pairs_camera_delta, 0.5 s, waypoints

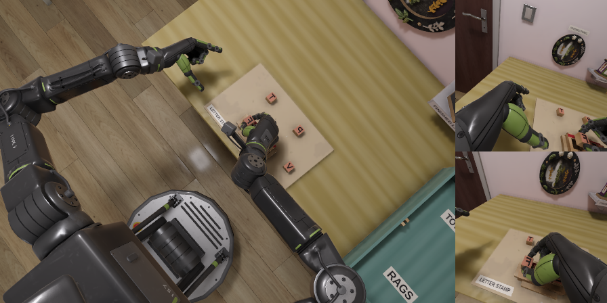R 63 -83 921, -31 -28 91, 80 -59 9, 9, tips 18 30 124, 16 63 125, 7 45 63, -10 43 56, -22 42 51. L -48 -224 887, 72 41 56, -41 90 -12, 72, tips 15 12 123, 15 -106 124, 7 -44 74, -10 -40 66, -22 -39 59. Base. Camera 988, 0 -14 -99

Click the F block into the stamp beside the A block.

R: position x=+1 y=+4 z=+10 rotation rx=+1.2 ry=-0.3 rz=-2.6 grip=-9 thumb thumb_x=+1 thumb_y=+19 thumb_z=-6 index index_x=+2 index_y=-18 index_z=-6 middle middle_x=+0 middle_y=+0 middle_z=+0 ring ring_x=+0 ring_y=-1 ring_z=+0 little little_x=+0 little_y=+0 little_z=+0 | L: grip=-1 thumb thumb_x=+0 thumb_y=+0 thumb_z=+0 index index_x=+0 index_y=+0 index_z=+0 middle middle_x=+0 middle_y=+0 middle_z=+0 ring ring_x=+0 ring_y=+0 ring_z=+0 little little_x=+0 little_y=-1 little_z=+0 | base forward=+0 left=+0 turn_left=+0.0
